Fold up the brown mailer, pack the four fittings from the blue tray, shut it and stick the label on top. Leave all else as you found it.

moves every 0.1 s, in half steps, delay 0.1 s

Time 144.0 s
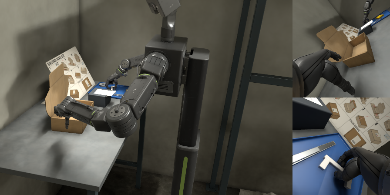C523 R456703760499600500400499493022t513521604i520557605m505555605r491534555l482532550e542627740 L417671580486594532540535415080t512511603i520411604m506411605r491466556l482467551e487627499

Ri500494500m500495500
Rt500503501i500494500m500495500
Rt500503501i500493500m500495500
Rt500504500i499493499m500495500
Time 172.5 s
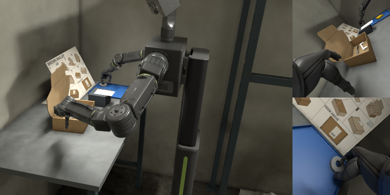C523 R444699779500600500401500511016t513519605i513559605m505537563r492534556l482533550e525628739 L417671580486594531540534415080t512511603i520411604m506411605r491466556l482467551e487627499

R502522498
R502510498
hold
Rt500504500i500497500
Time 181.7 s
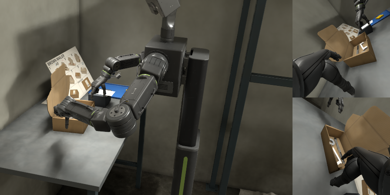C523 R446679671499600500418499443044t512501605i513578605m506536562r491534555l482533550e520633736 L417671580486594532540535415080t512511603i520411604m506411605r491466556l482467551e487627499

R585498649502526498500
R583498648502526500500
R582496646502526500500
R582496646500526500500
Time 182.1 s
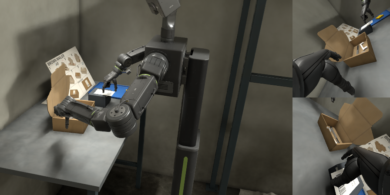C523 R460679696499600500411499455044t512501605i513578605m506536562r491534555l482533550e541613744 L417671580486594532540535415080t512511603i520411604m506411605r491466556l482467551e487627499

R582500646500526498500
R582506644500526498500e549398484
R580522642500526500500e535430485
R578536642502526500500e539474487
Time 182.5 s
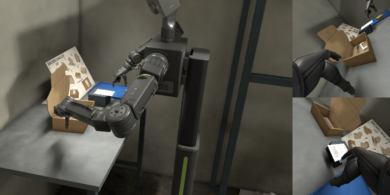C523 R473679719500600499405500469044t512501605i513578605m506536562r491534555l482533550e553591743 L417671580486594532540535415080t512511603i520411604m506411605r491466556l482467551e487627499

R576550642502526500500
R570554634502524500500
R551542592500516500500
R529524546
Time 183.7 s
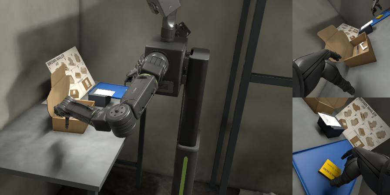C523 R489689749500600500401500487047t512499605i514581606m505536569r491534555l482533550e562593740 L417671580486594531540534415080t512511603i520411604m506411605r491466556l482467551e487627499

Rt500492499i505507499m500549531
Rm501536515
R502498498m501524502
Rm501510499
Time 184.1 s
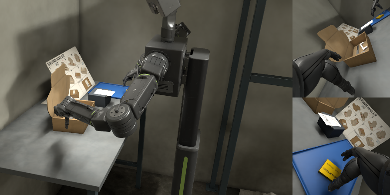C523 R489689749500600500401500487081t512490603i519589604m505582606r491534555l482533550e562593740 L417671580486594531540535415080t512511603i520411604m506411605r491466556l482467551e487627499

hold
Rt500503501i500499500m500500499
Rt500509501i500494501m500493500
Ri500494501m500489500
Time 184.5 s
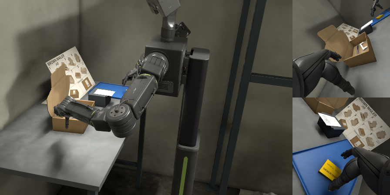C523 R489689749500600500401500487081t512491604i519588605m505588605r491534555l482533550e562593740 L417671580486594531540534415080t512511603i520411604m506411605r491466556l482467551e487627499

Ri501494500m500495500
Rt500503500i501495500m500496500
Rt500501500i500498500m501500500
Rt500506501i500499501m500496500
R502516498t500501500i500499500m500499500
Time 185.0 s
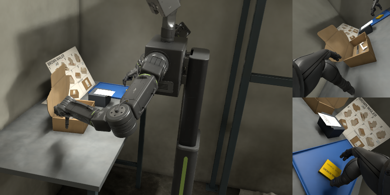C523 R489689749500600500401500487067t512500605i520579605m505579605r491534555l482533550e562593740 L417671580486594531540535415080t512511603i520411604m506411605r491466556l482467551e487627499

R500540496t500506500i500496500m500497500r500500499l500500499
R500558496t501511500i500493500m500495500r500500497l501500498
R500562496t500498500i500500499m500501500r500500501l501500500
R502554498i500502500m500502500r500500501l500500501
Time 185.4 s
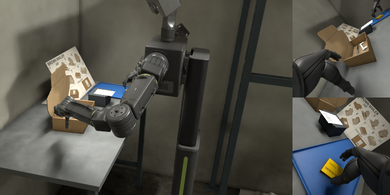C523 R489694748500600500401500487057t513506605i520576606m505576605r491534554l482533549e561596741 L417671580486594532540535415080t512511603i520411604m506411605r491466556l482467551e487627499

R502544498
R502528498
hold
hold
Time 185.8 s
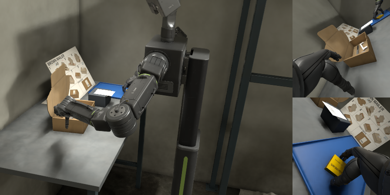C523 R489702748500600500401500487064t512501605i520578606m505577605r492534555l482533550e558602742 L417671580486594531540534415080t512511603i520411604m506411605r491466556l482467551e487627499

Rt500499500m500499500
Rt500503500i500496500m500495500
hold
Rm500495500
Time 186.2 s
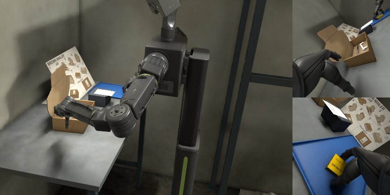C523 R489703748500600500401500487061t512502605i520576606m505575605r491534555l482533550e557602742 L417671580486594531540535415080t512511603i520411604m506411605r491466556l482467551e487627499

Rt500503500i500496500m500495500
Rt500503500i500496500m500495500
Ri500496500m500495500
Rt500503500i500496500m500495500
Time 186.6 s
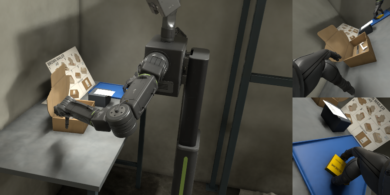C523 R489703748500600500401500487052t512506605i520571606m505569605r492534555l482533550e557602742 L417671580486594531540535415080t512511603i520411604m506411605r491466556l482467551e487627499

Rt500503500i500496500m500495500
Rt500498500i500496500m500499500
Ri500495500
Ri500495500m500501500
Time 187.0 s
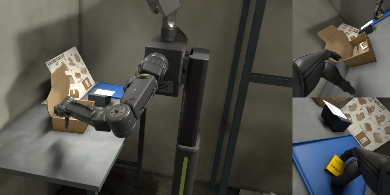C523 R489703748500600500401500487049t512505605i520567606m505567606r492534555l482533550e557602742 L417671580486594531540535415080t512511603i520411604m506411605r491466556l482467551e487627499

Rt500499500i500497500
Rt501506500m500497499
Rt501513500i499496499m500494499r500500498l501500498
Rt501517499i499494499m500492498
Ri499493499r500500497
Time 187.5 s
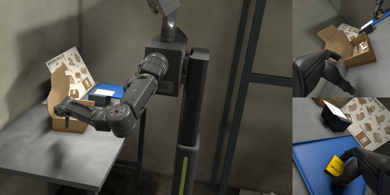C523 R489703748500600500401500487047t513506605i520564606m505565605r492534555l482533550e557602742 L417671580486594531540535415080t512511603i520411604m506411605r491466556l482467551e487627499

Rt501515498i499491498m500492498l501500498
Rr500500498
R502484498r500500498l500500498
R502462498t500516499r500500498l500500498
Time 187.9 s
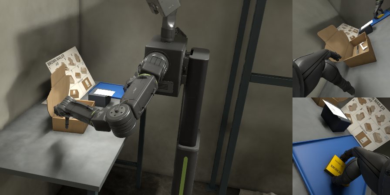C523 R489703748500600500401500487045t513506604i520563605m506564605r492533552l483533547e557602742 L417671580486594531540535415080t512511603i520411604m506411605r491466556l482467551e487627499

R502442500
R502434500r500500498l500501498
R502446500
R502466498
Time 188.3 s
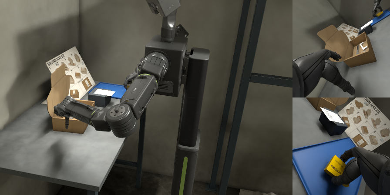C523 R489694748500600500401500487045t512506604i520563605m506564605r492533550l482533545e560597741 L417671580486594531540535415080t512511603i520411604m506411605r491466556l482467551e487627499

Rt501516499i500493499r500501499l500501499
hold
R502500500500498500500
hold
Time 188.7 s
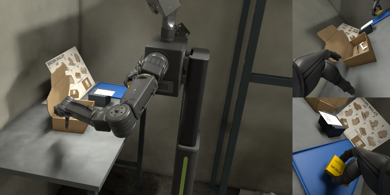C523 R489692748500600500401500487045t512506604i520563605m506564605r492534548l482535544e562594741 L417671580486594531540534415080t512511603i520411604m506411605r491466556l482467551e487627499

Rr500501499l500501499
R500498498
hold
hold
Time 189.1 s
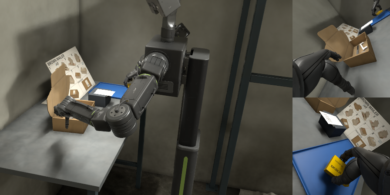C523 R489692748500600500401500486045t512506604i520563605m506564605r492535547l481536543e562595741 L417671580486594531540535415080t512511603i520411604m506411605r491466556l482467551e487627499

Rt502516499r499501499
R499490492 Lt500496501i500508501m500504500
R484466469500496500500 Lt500491501i500513501m500509500
R470442442500492500500 Lt500489501i500515501m500512500
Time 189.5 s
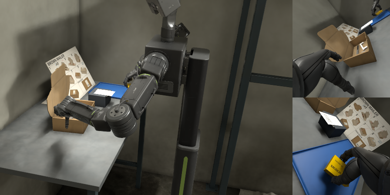C523 R489691748500600500401500486045t513506605i520563605m506564605r491536547l481536543e561595741 L417671580486594531540534415080t513508604i519416605m506413605r491466556l482467551e487627499

R458428421500488500500e472436500 Lt500487500i500513500m500512500
R450430410500488500500e458434501 Lt500488500i500512500m500512500
R443448398500484500500e443454506 Lt500488500i500506500m500512500
R436466385498482500500 Lt500494500i500505500m500510500
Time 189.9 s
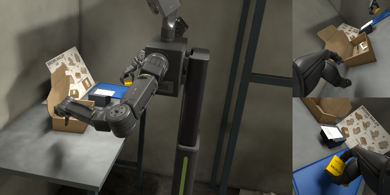C523 R482680736500600501402501480045t513506605i520563605m506564605r491536547l481536543e558586741 L417671580486594531540534415050t513493604i519433605m506428605r491466556l482467551e486627499

R431482377498482502500 Lt500495500i500503500m500505500
R429490374500482502500 Lt500496500m500503500
R429494376500482504500 Lt500496500
R429494378500482502500 Lt500495500i500503500m500504499r500500499l501500499
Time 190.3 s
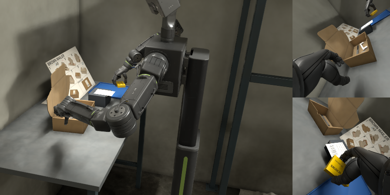C523 R471677716501600500405501470045t513506605i520563605m506564605r491536547l481536543e551590743 L417671580486594531540534415038t513486604i519436605m505436605r491466556l482467551e487627499

R429496378500482502500 Lt500501500i501500500m500501500r500500499
R431496377500482502500 Lt500499500r501500500
R433496379500482502500 Lt500501500i500499500r500500501
R433496381500482502500 Lm500499500
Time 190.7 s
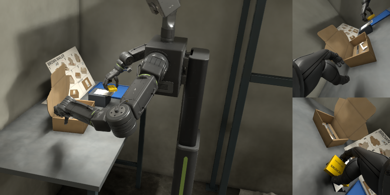C523 R459677696500600500408500460045t513506605i520563605m506564605r491536547l481536543e543612744 L417671580486594531540534415035t513485605i520437605m505437605r492466555l482467550e487627499

R435498381500482500500
R435498381500482500500
R435498381500482500500e388584438
R435498381500482502500
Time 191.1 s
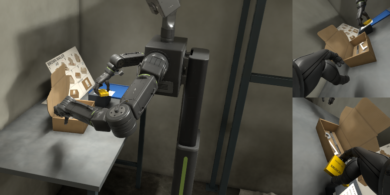C523 R447677676501600500413501451045t513506605i520563605m506564605r491536547l481536543e527633737 L417671580486594531540534415036t513485605i520436605m506437605r492466556l482467550e487627499

R434498383500482502500
R435498381500482502500
R434498383500482502500
R434498383500482502500
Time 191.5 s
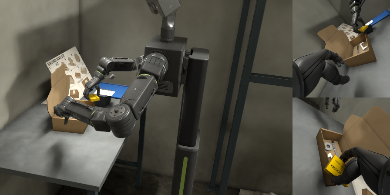C523 R436677657500600500419500442045t513506605i520563605m506564605r491536547l481536543e509643725 L417671580486594531540534415036t513485605i520436605m506437605r492466556l482467550e487627499

R436496383500482502500
R438500385498482502500
R442506391498484502500
R449520408498486502500
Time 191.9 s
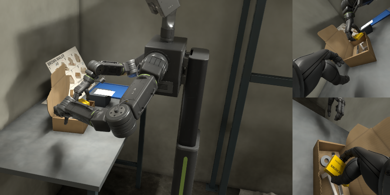C523 R425677637500600500425500434045t513506605i520563605m506564605r491536547l481536543e493647710 L417671580486594532540535415036t513485605i520436605m506437605r492466556l482467550e487627499

R464548437t500516499
R480576466
R495596490
R500598500 L500492506500494496500
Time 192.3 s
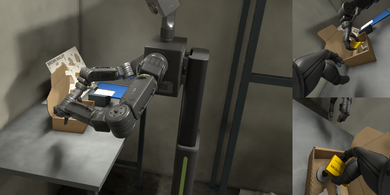C523 R419685626500600500429500430045t513506605i520563605m506564605r491536547l481536543e486649698 L417671580486594532540535415036t513485605i520436605m506437605r492466556l482467550e487627499

R504582504500500500500 L487472511503476484500
R504560504t500511499i499495499m499496499 L473452518506458470500
R504534504t500502500i500499500m500499500 L460436521509444461500
R502504502t500499500i500501500m500501500 L458432525511440459500
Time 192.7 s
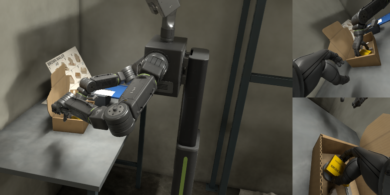C523 R419698626500600500429500430045t512506604i520564605m505564605r491536547l481536543e488653695 L414667581491594532555531422036t513485605i520436605m505437605r492466556l482467550e485626499

R502458502t500499500i500501500m500501500 L456430525511438459500
R502416502t500499500i500502500m500502500 L456430525511436459500
R503392508t500498500i500503500m500502500e478464526 L454430525511436457500
R508394523498498500500i500502500 L444436528515438459500
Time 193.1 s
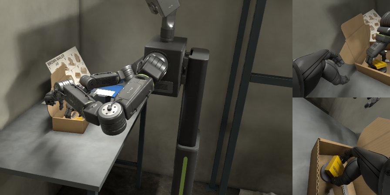C523 R418692627500600500429500430050t512504604i520566605m505566605r491536547l481536543e488652696 L407656585502593536584518448036t513485605i520436605m505437605r492466556l482467550e478628503

R516418555498494498500t500501500i500505500m500505500r500500501l500499501 L421448532529442464500
R525444590496490496500t500505500i499500500m500501500r501498509l501497508 L411462534536452475500
R533466621494486494500t500506500i500499500 L432478527531468486500
R538478637493484491500t500509500i500495500m500495500
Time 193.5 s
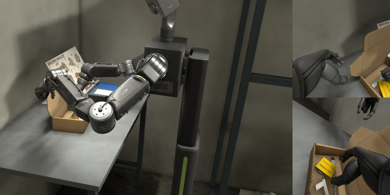C523 R421679636501600499431500428051t512505604i520569605m506569605r492534552l482533547e487647704 L394648591507586551598505478036t513485605i520436605m505437605r492466556l482467550e468632513

R540482643493484491500t500506500i500495500m500495500
R539484645495484492500t500508500i500495500m500495500
R539484645494484494500t500504500i500495500m500495500
R534486633494486494500t500504500i500495500m500495500
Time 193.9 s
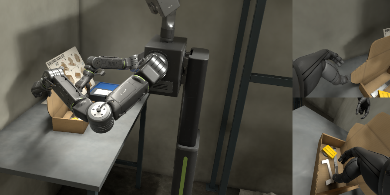C523 R427675659505600496438500422036t512514604i520563605m505563605r492534556l482533550e498642719 L391647592506583556598505483036t513485605i520436605m505437605r492466556l482467550e467634515

R525492592t500504500
Rt500504500
Ri500499500m500499500l500500499
R502498502t501500500
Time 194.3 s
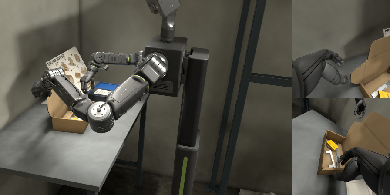C523 R431674673508600494442499419028t513518604i520559605m505559605r492534556l482533550e506638727 L391647592505583556598505483036t513485605i520436605m505437605r492466556l482467550e467634515

Rt500501500i500501500m500501500
Rm500500501
hold
R502500502l500500501
R502500502i500499500m500500499 L504498502
hold
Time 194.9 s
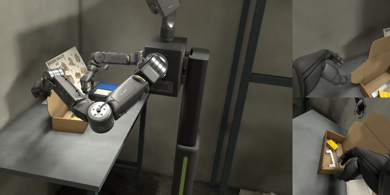C523 R431674673508599494442500419027t513519605i520559605m505559606r492534556l482533550e506638727 L391647592505583556598505483036t513485605i520436605m505437605r492466556l482467550e467634515

hold
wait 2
Re493482508
Re491462517
Re486444523
